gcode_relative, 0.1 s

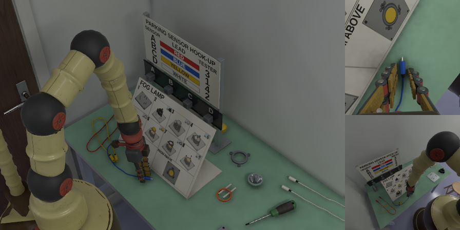R 411 108 22, 6 -7 -100, -80 -60 0, 24. Camera -228 -933 1496, 44 57 -69, 77 -64 -4

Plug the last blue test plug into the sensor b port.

G91 G1 X0.3 Y0.3 Z-0.2 A0.0 B0.0 C0.0 S0.3
